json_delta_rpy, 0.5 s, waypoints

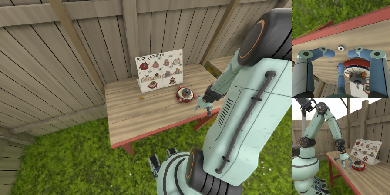R 279 -324 856, 15 -25 -96, 75 66 -6, 36, tips 0 -26 132, 22 13 132, -23 13 132. Base. Camera 43 186 1492, 56 -19 -81, -32 -95 0

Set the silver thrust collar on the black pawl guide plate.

{"arm": {"position": {"x": -1.0, "y": -4.2, "z": -12.1}, "rotation": {"roll": 3.3, "pitch": 2.0, "yaw": -0.4}, "thumb": {"thumb_x": 0.0, "thumb_y": 1.0, "thumb_z": 0.0}, "index": {"index_x": 0.2, "index_y": 0.1, "index_z": 0.1}, "middle": {"middle_x": 0.3, "middle_y": -0.3, "middle_z": 0.3}}}
